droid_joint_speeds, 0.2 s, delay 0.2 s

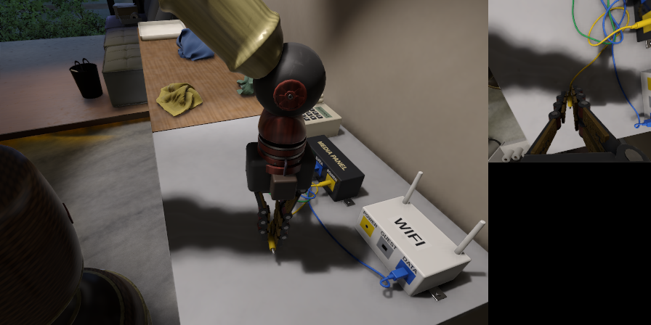R joints 45 21 36 77 0 47 81, 469 -443 769, 0 0 -100, 80 -59 0, 10. Torso joints 73. Camera 227 -643 1175, 51 58 -63, 76 -65 1

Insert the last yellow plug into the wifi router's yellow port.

[-0.01, 0.02, -0.07, -0.07, 0.00, 0.12, -0.72, 1.00, 0.000]
